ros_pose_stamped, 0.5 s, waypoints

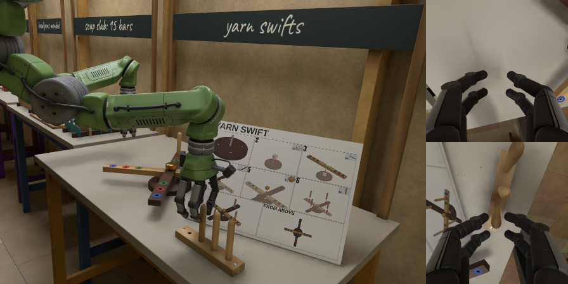R 410 -402 94, 0 0 -100, -89 -45 0, 26, tips 18 -21 146, 18 21 147, -18 21 146, -18 -21 147. L 453 245 125, 0 0 -100, -14 -99 0, 34, tips 18 25 147, 18 -25 146, -18 -25 147, -18 25 146. Base. Camera 43 -1011 470, 53 81 -27, 85 -53 7
right_pose: {position: {x: 0.4096, y: -0.4018, z: 0.0941}, orientation: {x: 0.853, y: -0.523, z: -0.002, w: 0.001}}
right_gripper: {position: 0.0263}
right_thumb: {thumb_x: 0.0184, thumb_y: -0.0214, thumb_z: 0.1463}
right_index: {index_x: 0.0184, index_y: 0.0209, index_z: 0.1467}
right_middle: {middle_x: -0.0184, middle_y: 0.0214, middle_z: 0.1465}
right_ring: {ring_x: -0.0184, ring_y: -0.0211, ring_z: 0.1468}
left_pose: {position: {x: 0.4530, y: 0.2450, z: 0.1253}, orientation: {x: -0.997, y: 0.072, z: 0.002, w: 0.000}}
left_gripper: {position: 0.0339}
left_thumb: {thumb_x: 0.0181, thumb_y: 0.0249, thumb_z: 0.1469}
left_index: {index_x: 0.0184, index_y: -0.0250, index_z: 0.1464}
left_middle: {middle_x: -0.0184, middle_y: -0.0250, middle_z: 0.1466}
left_ring: {ring_x: -0.0184, ring_y: 0.0250, ring_z: 0.1463}
base: {forward: 0.0000, left: 0.0000, turn_left: 0.000}

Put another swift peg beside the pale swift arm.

right_pose: {position: {x: 0.4101, y: -0.4012, z: 0.0944}, orientation: {x: 0.853, y: -0.523, z: 0.000, w: -0.002}}
right_gripper: {position: 0.0100}
right_thumb: {thumb_x: 0.0184, thumb_y: -0.0135, thumb_z: 0.1462}
right_index: {index_x: 0.0184, index_y: 0.0115, index_z: 0.1467}
right_middle: {middle_x: -0.0184, middle_y: 0.0119, middle_z: 0.1465}
right_ring: {ring_x: -0.0184, ring_y: -0.0117, ring_z: 0.1468}
left_gripper: {position: 0.0338}
left_index: {index_x: 0.0184, index_y: -0.0256, index_z: 0.1464}
left_middle: {middle_x: -0.0184, middle_y: -0.0249, middle_z: 0.1467}
left_ring: {ring_x: -0.0184, ring_y: 0.0256, ring_z: 0.1461}
